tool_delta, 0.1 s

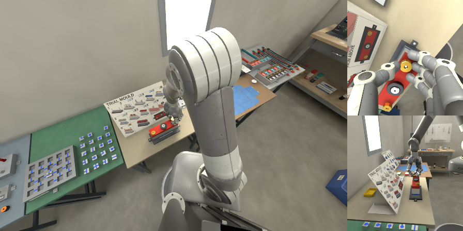R -6 723 417, 0 100 0, 84 0 -55, 24, tips 0 -22 175, 30 14 175, 0 25 178, -30 14 175. Base. Camera 859, 0 85 52, 100 0 0

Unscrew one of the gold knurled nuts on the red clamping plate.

R499503499500499442485t500512496i500501501m500488497r500501501 B500500500
